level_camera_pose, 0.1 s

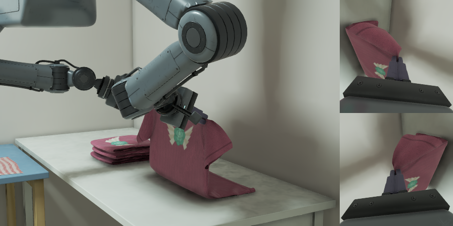R 77 214 1346, 58 39 71, -36 91 -20, 4. L -67 214 1605, 91 39 12, 36 -91 20, 4. Base. Camera 437, 0 15 99, 100 0 0
R519554586558539571464591480004 L483554651591539512536409520004 B500500500

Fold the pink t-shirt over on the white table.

R515559584558539571463591480004 L479559649591539512537409520004
